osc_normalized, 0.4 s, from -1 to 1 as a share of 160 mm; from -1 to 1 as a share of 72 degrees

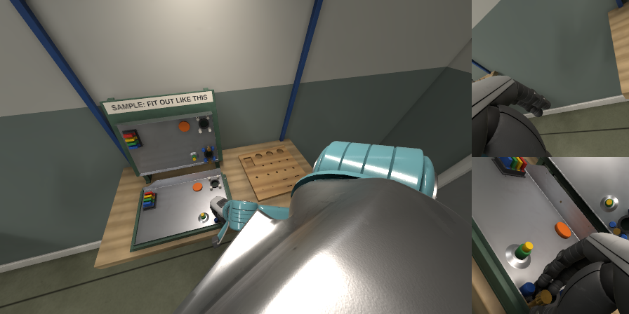R 286 -213 55, 2 2 -100, 96 -26 2, 23, tips 14 27 124, 24 65 125, 6 66 125. L 361 302 255, 0 0 -100, -100 0 0, 96, tips 15 12 123, 21 -106 124, 4 -106 125. Base. Head -50 46. Camera 83 -62 634, 45 -53 -72, -76 -65 0

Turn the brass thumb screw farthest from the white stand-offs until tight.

[-0.005, 0.002, -0.003, -0.011, -0.013, 0.652, 0.52, 0.000, 0.000, 0.000, 0.000, 0.000, 0.000, 0.000, 0.000, 0.000, 0.000, 0.000, 0.000, 0.000, 0.000, 0.000, -1.00, 0.000, 0.000, 0.000, 0.000, 0.000, 0.000, 0.000, 0.000, 0.000, 0.000, 0.000, 0.000, 0.000, 0.000]
